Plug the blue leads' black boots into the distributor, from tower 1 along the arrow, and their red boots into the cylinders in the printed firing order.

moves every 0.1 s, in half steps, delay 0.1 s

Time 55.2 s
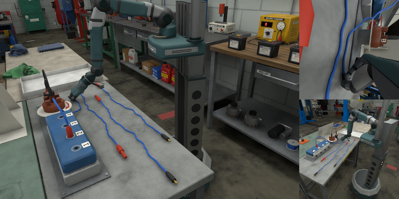C527 R383641552437568539454508412005t516529624i517553625m507545564e445514564

R504506501517484525500
R504504501513488522500
R502504500512490518500
R502504500508492513500
R502502500507496509500
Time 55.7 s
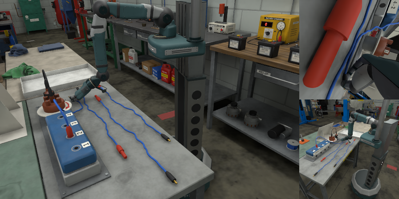C527 R383642552421549538463512408005t516529624i517553625m507545563e443521563

R500502502503498505500
Rt500511497i502491496m500500499
R500500500t499506498i501495498
Rt499505499i501497499
Rm500500501
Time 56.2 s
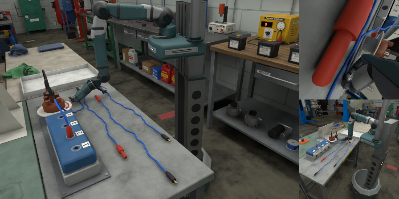C527 R383642552419546537464513407005t516529624i517553625m507545563e443523563

hold
Rt500507499i501493498
Rt500510497i501490496
R500496500t501511497i502489496
R503482496t501512497i502487496m500500499
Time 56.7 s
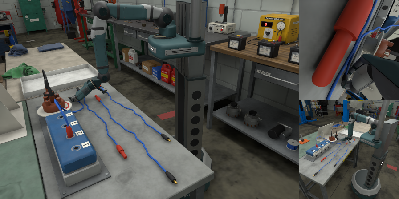C527 R383642552419546537464513407005t515529624i517554625m507545564e443523562

R505464491500498500500i502488496
R508440485498498500500
R509422481492500497500
R507412481483506492500t501513497i501487495
R506412485475512488500t501512497i501489495
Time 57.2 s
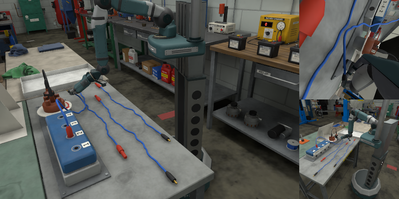C527 R384630549419547536465511407004t515529624i517553625m507545563e446511562

R503424490471516488500t502512497
R499438494470518486500i502489496
R497446495470518486500
R499448496472518486500
R499448496472518486500
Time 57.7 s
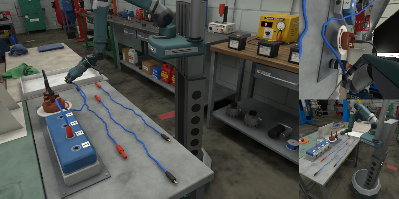C527 R385611546431565531453492412004t514529624i517553625m507545563e456491564

R499448496469520488500
R499448496469520488500
R499448496472520486500
R499448496472520486500
R501448496471520488500
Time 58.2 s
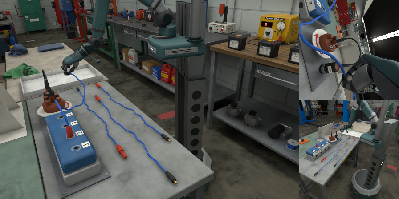C527 R386596544447582521434476429004t514529624i517552625m507545563e465479568

R499450496471520488500t504512497
R497452495472520486500
R493456493472520486500
R492460489471520488500
R488464484471520488500
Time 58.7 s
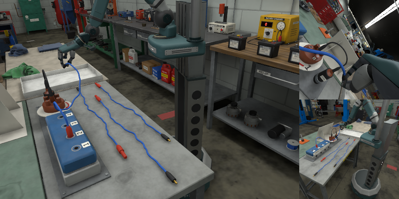C527 R386584543459591507420469448004t514529624i517552625m507545563e474470571

R482466481471520488500
R481472479472520486500
R477476477472520486500
R474480472471520488500
R470484467471520488500t505513497i502490496
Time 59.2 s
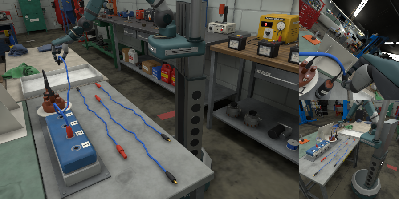C527 R381576536471595487408469476004t514529624i517552625m507545563e476468572

R467486465472520486500
R467488465472520486500
R467488465471520488500
R467490463471520488500t503514496i501488495
R467490463472520486500
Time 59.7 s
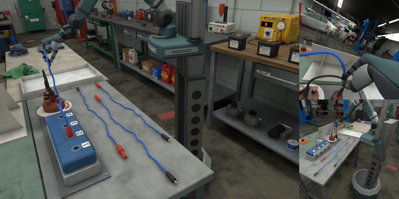C527 R372572526479592466402478501004t516529624i517553625m507545563e473472569

R467490463472522486500t503515495
R465490463472522486500t503518494i503485493
R465496461474520486500t502520493i503482492
R465516447477516489500t501522492i504479490
R467538435481510491500t501524491i503476488
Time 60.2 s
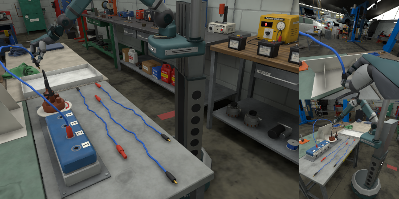C527 R363570514483583447403495523003t517531624i519553625m507545563e467477565

R475558436489502494500t503525491i502475487
R488568446496496499500
R503572462
R514570476500496500500
R514554486
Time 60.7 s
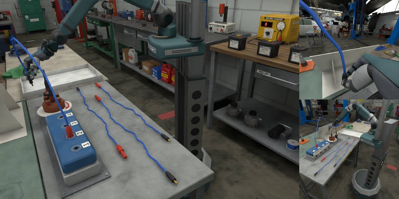C527 R359587499486580441403500524002t516531624i517552625m507545563e458492556

R511534493500498502500
R508518499
R504508501500500500500
R500504498
hold
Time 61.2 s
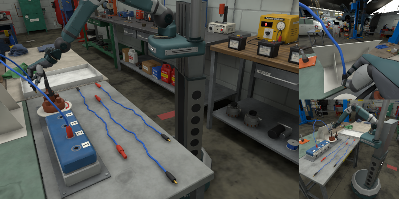C527 R361594498486579441403500522002t516531624i517552625m507545563e456496554

hold
R502498502
hold
hold
hold
